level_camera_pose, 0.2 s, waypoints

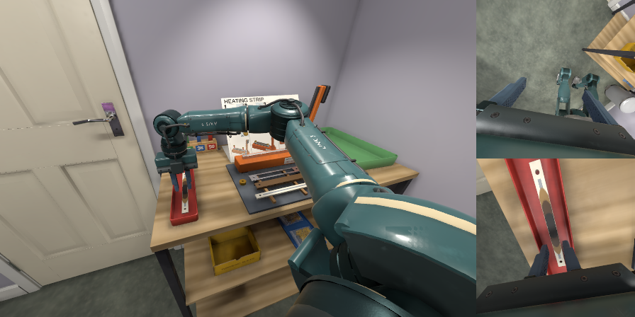R -179 332 407, 0 100 0, 96 0 28, 28. L -394 164 -70, 0 100 0, 74 0 67, 110. Base. Head -42 29. Camera 383, 0 49 87, 100 0 0
R455583352500600500596500528028 L401541232500600500574500567110 B500500500 E500500

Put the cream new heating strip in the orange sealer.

R461575352500600500599500517028
